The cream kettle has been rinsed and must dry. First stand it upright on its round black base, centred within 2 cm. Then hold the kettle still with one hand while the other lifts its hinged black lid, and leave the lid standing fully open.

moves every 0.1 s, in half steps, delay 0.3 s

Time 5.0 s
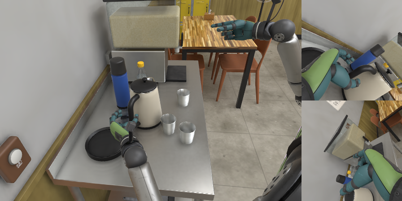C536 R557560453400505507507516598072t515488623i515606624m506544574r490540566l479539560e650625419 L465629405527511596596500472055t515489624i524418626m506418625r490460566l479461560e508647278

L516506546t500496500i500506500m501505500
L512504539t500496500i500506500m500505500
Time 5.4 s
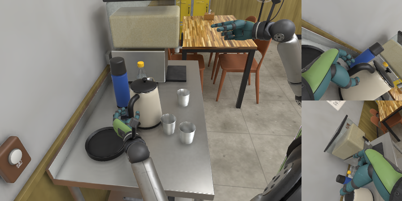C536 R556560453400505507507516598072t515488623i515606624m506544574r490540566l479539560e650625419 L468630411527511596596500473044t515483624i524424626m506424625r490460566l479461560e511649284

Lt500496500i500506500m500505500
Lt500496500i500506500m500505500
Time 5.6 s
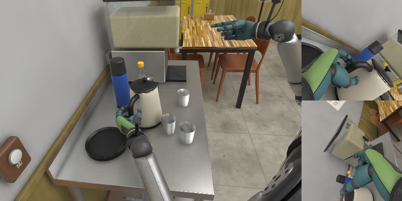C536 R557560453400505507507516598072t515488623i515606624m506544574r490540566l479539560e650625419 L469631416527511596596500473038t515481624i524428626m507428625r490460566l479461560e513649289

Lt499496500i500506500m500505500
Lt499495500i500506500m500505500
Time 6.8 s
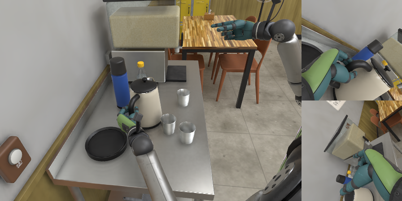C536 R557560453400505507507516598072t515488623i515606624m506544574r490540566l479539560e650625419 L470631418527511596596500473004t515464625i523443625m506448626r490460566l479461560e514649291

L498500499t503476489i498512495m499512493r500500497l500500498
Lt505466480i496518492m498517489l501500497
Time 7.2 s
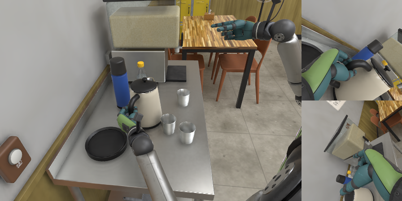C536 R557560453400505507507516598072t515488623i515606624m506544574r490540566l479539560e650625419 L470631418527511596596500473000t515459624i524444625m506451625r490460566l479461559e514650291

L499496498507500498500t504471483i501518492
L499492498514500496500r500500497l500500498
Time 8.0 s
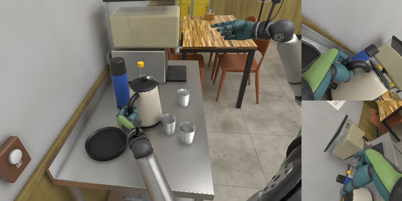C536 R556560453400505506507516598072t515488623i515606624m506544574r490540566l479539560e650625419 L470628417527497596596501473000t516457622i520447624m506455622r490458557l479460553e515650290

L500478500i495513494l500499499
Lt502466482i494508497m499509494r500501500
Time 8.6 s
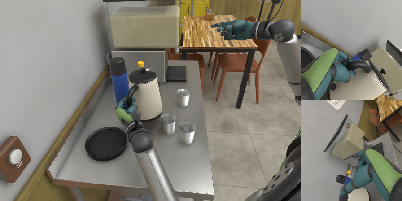C536 R556560453400505507507516598072t515488623i515606624m506544574r490540566l479539560e650625419 L470619418526494596596501474000t516458622i522447624m506456622r490456555l478458551e515650293

R491500495501498498500t500506502i500495502 L496496499t501467482i495513494
R474502490503492497500t500511502i500489502 L488492497504498499500
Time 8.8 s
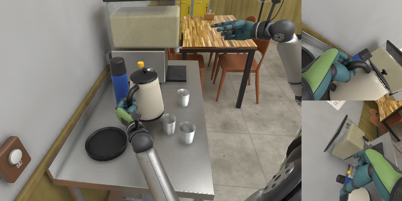C536 R556560453400505507507516598072t515488623i515606624m506544574r490540566l479539560e650625419 L470619418527494596596501473000t516458622i524448624m506456622r490456555l478458551e515650292

R451502484506486493500t500511501i500489501 L479490494506494500500
R429504478507482490500t500511500i500488500 L471488492506490500500i498516493m499509495
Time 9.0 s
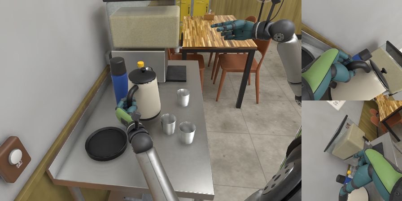C536 R556560453400506506507516598071t515488623i515605624m506544574r490540566l479539560e650625419 L470619418527493596596501473000t516458622i525448623m506456622r490456556l478458551e515650292

R414504473510478488500t500509499i500490499 L463490490506488500500
R406506471510476486500t500510500i500489500 L456492485506484500500
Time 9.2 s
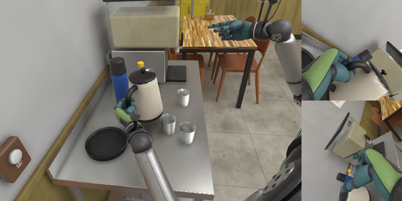C536 R552561452400507503504515599059t515496625i515597626m506544574r490540566l479539560e649625420 L468618417525493596597502475000t516458622i521447624m506456622r490456555l478458551e514649292

R405506469510476486500t500511500i500488500 L452492478506482500500e513502512
R405506469510476486500t500511500i500488500 L451496474505482497500e514502510
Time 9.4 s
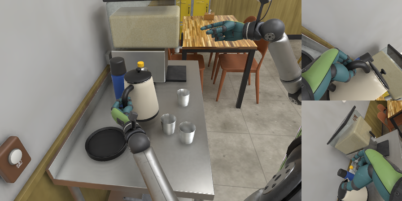C536 R544561449401512496497511599049t515503625i515590626m506544574r490540566l479539560e645623423 L464617416522493597598502479000t516458622i521447624m506456622r490456555l478458551e515650293

R401506468512474487500t500510500i500495500 L451496467505480497500t500467482i499517491e525506513
R401506468512474487500t500503500 L457496463505480497500e535508516
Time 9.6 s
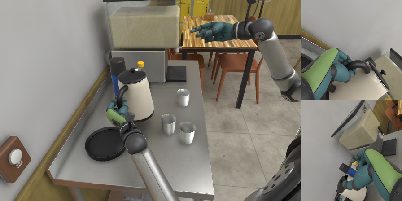C536 R533562446402518487488508599039t515509625i515583625m506544574r490540566l479539560e638621426 L459617415515492598599503485000t516458622i520446624m506456623r490456555l478458551e517650295

R403504468511474484500t500507499i500489498m500500499r500500499l500500499 L461494456504480499500i498515492e538508513
R401504468511474484500t500501500i500497500m501500500r499500500l500499500 L467496449504480499500t500467482i496512494e540508512
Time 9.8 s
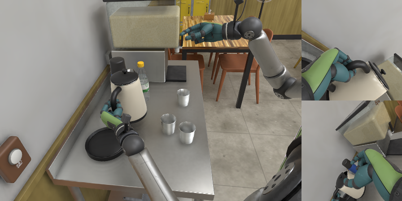C536 R522563442405524479480505598028t515516625i515575625m506544574r490540566l479539560e630619428 L453617411509492599600503492000t516458622i521447624m506456623r490456555l478458551e518650296

R401506468510476486500t500505499i500496499m500500501r499500500l500499500 L476498447505480497500e544510506
R403506468510476486500t501518496i502486496m500500498r500501498l500500498 L482496445505482497500e543508504
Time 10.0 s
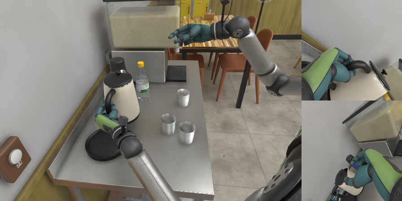C536 R511564438409530471470502595026t515518625i515575625m506544574r490540566l479539560e622616430 L448617407501492600600503499000t516458622i525449623m506456623r490456556l478458551e521651297

R401506468510474486500t499500500i500502500m499500500r501500500l500501500 L485494442504484499500e541508501
R401506468510476486500t500494501i499507502m500500501 L489496445506484500500e537506496
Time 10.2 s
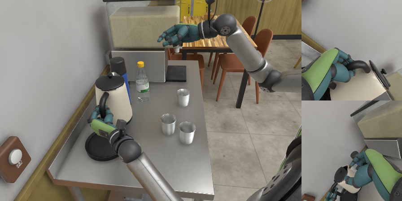C536 R500565435414537464461500592021t515521624i515570625m507543574r490540566l479539560e614611431 L444617401493492599600503507000t516458622i523448623m506456623r490456555l478458551e525652298

R401506468510476486500r500500501 L495496451506486500500
R401504468510476486500 L499498454504488499500e523506484
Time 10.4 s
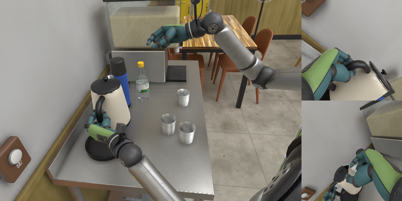C536 R492566432419541459455499589012t515527623i516565624m506543574r490540565l478539559e605607431 L442617397488492599599502512000t516458622i523448623m506456623r490456555l478458551e529653298

R405504469510476488500t500499500 L501498459504490499500e519506478
R411506470510478488500 L502498463506492502500e516504480
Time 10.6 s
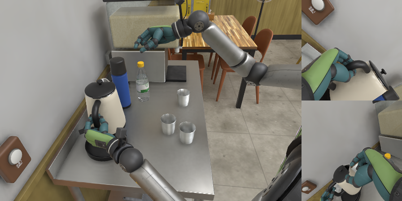C536 R479567428427549452444498583019t515523624i516571625m506543574r490540566l478539559e596602430 L440617389481492598598503520000t516458622i523448623m506456623r490456555l478458551e533653297

R422506474509482490500 L502498470506494502500e515504484
R436504477507484491500 L501500473506494500500e514502487
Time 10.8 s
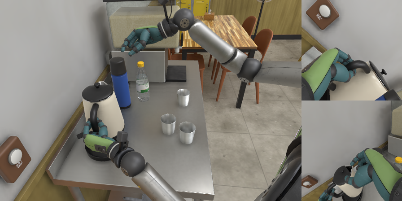C536 R468568424435555448437499577021t515521624i515572626m506543575r490540566l478540560e587596428 L440617384476493597597502524000t516458622i523448623m506456623r490456555l478458551e536654295

R451502482504488493500 L502498480e512502493
R463502485504492495500 L502498484506496502500
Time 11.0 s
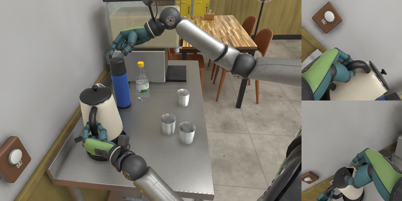C536 R459569421442560445430499572022t515521624i515572626m506543575r490540566l478540560e578590424 L440618380474492596596503527000t516458622i523448623m506456623r490456555l478458551e537655292

R479502492502496499500e484478489 L501498490t499467482i497513494m499508495
hold
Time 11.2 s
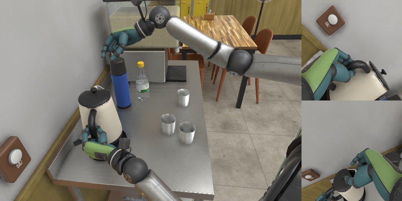C536 R453569419447563443426500567022t515521624i515572626m506543575r490540566l478540560e572584421 L440618377471492596596502529000t516458622i523448623m506456623r490456555l478458551e538655290

L500496500
hold
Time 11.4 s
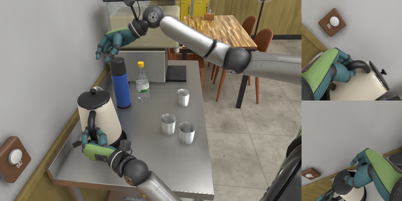C536 R449570417450564442424500565022t515521624i515572626m506543575r490540566l478540560e568581417 L440618375470492595595503530000t516458622i523448623m506456623r490456555l478458551e540655290

hold
R500500500 L500496500506500502500
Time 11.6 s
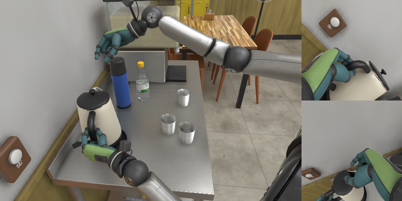C536 R449570417450564442424500565022t515521624i515572626m506543575r490540566l478540560e567579417 L440618375470492595595503530000t516458622i522448623m506456623r490456555l478458551e540655290

R498502499 L500498500
R495516495e503500503 L502506501504502501500
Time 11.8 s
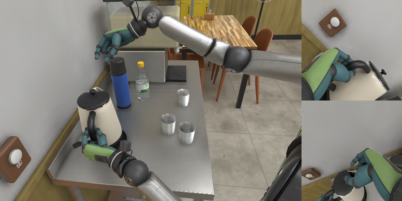C536 R449570417450564442424500565022t515521624i515572626m506543575r490540566l478540560e567579417 L440618375470492595595503530000t516458622i522448623m506456623r490456555l478458551e540655290

R491536489e505506505 L502514501502504501500
R485558485e503522497 L501518502t498467482i498514493m499508495
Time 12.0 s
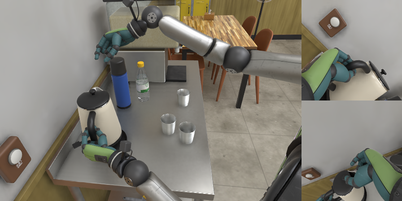C536 R449570418450564442424500566022t515521624i515572626m506543575r490540566l478540560e567579417 L440618375470491595595503530000t516458622i522448623m506456623r490456555l478458551e540655290

R483572480e498534491 L502518501502502499500
R481578478e498528491 L502518501501502498500
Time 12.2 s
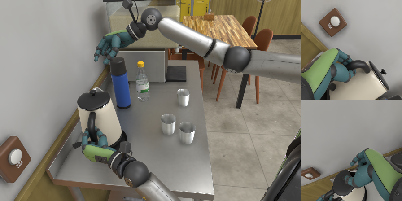C536 R448572417450564442424500566022t515521624i515572626m506543575r490540566l478540560e568579418 L440620375471492595596503529000t516458622i522448623m506456623r490456555l478458551e540655289

R479576477e498522491 L500518500499502498500i497513494
R482564482e498514493 L502510501493500494500
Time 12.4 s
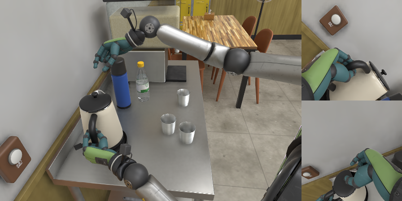C536 R446577416450564442424500565022t515521624i515572626m506543575r490540566l478540560e568582417 L440622375472493596596503528000t516458622i523448623m506456623r490456555l478458551e540655288

R488554484e497508495 L502502501488500492500t498467482i496512495
R491538489e499504498 L500500500486500492500
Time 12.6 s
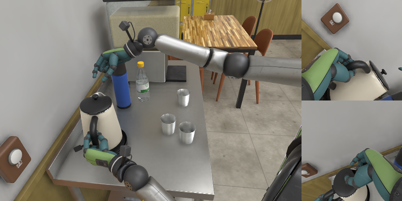C536 R444588413450564442424500565022t515521624i515572626m506543575r490540566l478540560e568585417 L440625375473495596596503528000t515458622i524448623m505456623r490456556l478458551e540655287

R493528494e499502498 L499502498487500494500e474498482
R497514495 L501502498493502496500e478498481
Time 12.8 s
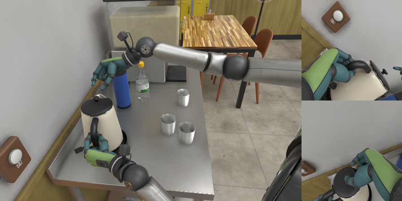C536 R442595411450564442424500565022t515521624i515572626m506543575r490540566l478540560e568587416 L440626376472500596596501528000t515458622i526449623m505456623r490456556l478458551e539655286

L501502498496502499500i496514493m499510494
L502500501
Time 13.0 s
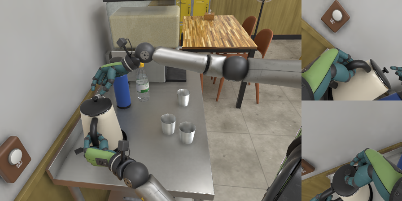C536 R441599410450564442424500565022t515521624i515572626m506543575r490540566l478540560e567587415 L440626376473506596596500527000t515457622i524448623m506455623r490457556l478458551e537655286

Lt498470483i496515493
Rt500502500i500498500 L502502501494500500500t498478490i497510496m499508496
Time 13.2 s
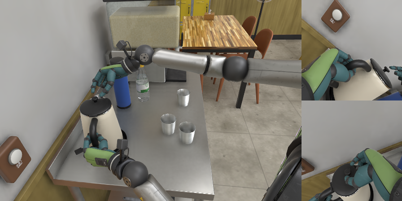C536 R440600410450564442424500565022t515521624i515572626m506543575r490540566l478540560e567588415 L440626375473508596596499527000t515456622i524447624m506454623r490457556l478458551e535655284

R498502499t500505500i500494499m500500499 L500504500t499494498i498503499m500502499
R495504496t500502500i500498500m500500499e496490499 L500504500t499501500i499499500m499500500e487498486
R493508494498498499500t500505499i500495499e496488499 L500504500t499501500i500499500m499499500e487498482
